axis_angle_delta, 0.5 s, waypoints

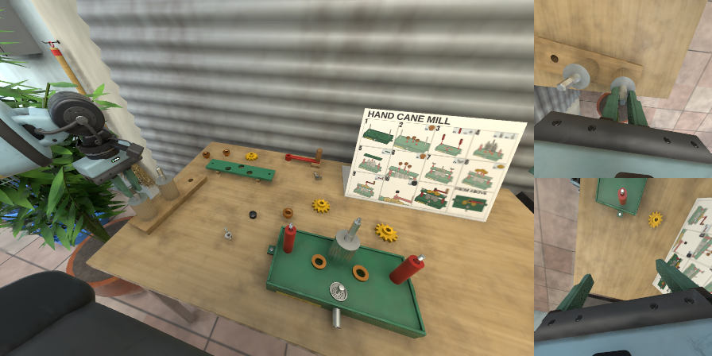R 490 -349 308, -1 -1 -100, 86 51 -1, 110. L 427 473 135, 1 0 -100, -99 10 -1, 16. Base. Head 17 41. Camera 209 25 475, 72 22 -66, 29 -96 0

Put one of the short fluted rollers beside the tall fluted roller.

left position: 0.1 -0.1 0.0; rotation: 0.12 0.43 -0.90 0.8; gripper: 0.0
base: 0.0 0.0 0.0
